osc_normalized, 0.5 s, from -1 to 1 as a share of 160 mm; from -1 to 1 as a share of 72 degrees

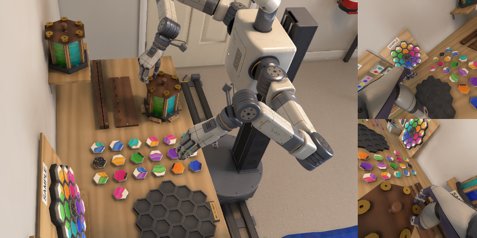R 494 7 163, 0 0 -100, 83 56 0, 31, tips 14 24 124, 24 70 125, 6 70 125, -10 40 62, -21 39 56. L 429 499 308, 0 0 -100, -100 0 0, 96, tips 15 12 123, 21 -106 124, 4 -106 125, -13 -107 122, -28 -104 102. Base. Camera 723 1140 1197, -22 -64 -74, -97 21 11

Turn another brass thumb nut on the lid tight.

[-0.094, -0.058, 0.164, 0.000, 0.000, 0.211, 0.27, -0.001, -0.014, -0.001, 0.000, 0.012, 0.000, 0.000, 0.008, -0.002, 0.000, 0.000, 0.019, 0.000, 0.001, 0.012, 0.000, 0.000, 0.000, 0.000, 0.000, 0.000, -1.00, 0.000, 0.000, 0.000, 0.000, 0.000, 0.000, 0.000, 0.000, 0.000, 0.000, 0.000, 0.000, 0.000, 0.000, 0.000, 0.000, 0.000, 0.000]
